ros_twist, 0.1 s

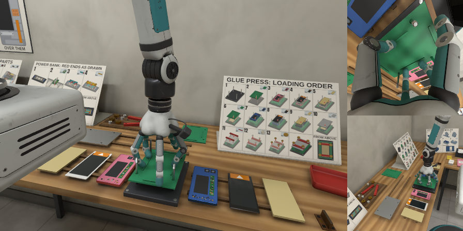R 378 -164 62, 0 0 -100, 0 100 0, 72, tips 0 -45 146, 90 -29 144, 24 37 146, -24 37 146, -95 -31 143. Base. Camera -93 -298 361, 93 19 -32, 22 -98 4

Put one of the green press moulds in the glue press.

twist: {linear: {x: -0.002, y: -0.007, z: -0.081}, angular: {x: 0.00, y: 0.00, z: 0.00}}
gripper: {position: 0.058}
thumb: {thumb_x: 0.000, thumb_y: 0.000, thumb_z: 0.000}
index: {index_x: 0.000, index_y: 0.000, index_z: 0.000}
middle: {middle_x: 0.000, middle_y: 0.000, middle_z: 0.000}
ring: {ring_x: 0.000, ring_y: 0.000, ring_z: 0.000}
little: {little_x: 0.000, little_y: 0.000, little_z: 0.000}
cmd_vel: {linear: {x: 0.000, y: 0.000}, angular: {z: 0.00}}
